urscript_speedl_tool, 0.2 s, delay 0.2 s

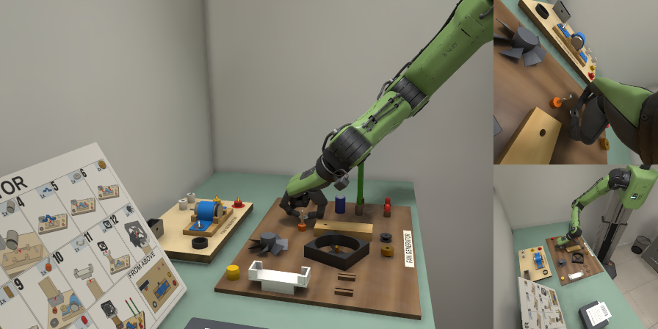R 121 410 1002, 9 95 30, -93 -3 37, 9, tips 18 30 106, 18 63 108, 6 44 65, -10 42 58. Base. Camera 428, -1 27 96, 100 3 0

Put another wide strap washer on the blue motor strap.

speedl(in_tool([0.000, 0.000, 0.000, 0.00, 0.00, 0.00]), a=5)
rq_move(239)
set_thumb([0.000, 0.000, 0.000])
set_index([0.000, 0.000, 0.000])
set_middle([0.000, 0.000, 0.000])
set_ring([0.000, -0.003, 0.006])
set_base([0.000, 0.000, 0.00])
